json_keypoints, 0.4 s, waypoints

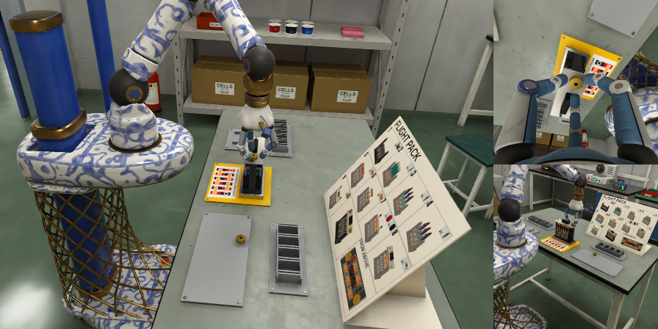R 429 -121 146, 0 8 -100, -98 21 2, 31, tips 0 -23 146, 19 11 146, -23 12 146. Base. Camera 439 -1007 658, -3 85 -53, 100 6 4
{"arm": {"points": [429.3, -130.2, 265.4, 454.1, -126.4, 145.3, 403.8, -115.8, 146.3], "thumb": [0.0, -22.8, 146.4], "index": [19.3, 10.7, 146.5], "middle": [-23.4, 11.8, 146.4]}, "base": [0.0, 0.0, 0.000]}

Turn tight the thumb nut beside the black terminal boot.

{"arm": {"points": [428.9, -133.5, 267.5, 451.4, -109.6, 149.3, 405.6, -131.8, 147.1], "thumb": [0.0, -23.8, 146.4], "index": [19.6, 10.9, 146.5], "middle": [-21.4, 10.8, 146.4]}, "base": [0.0, 0.1, 0.000]}
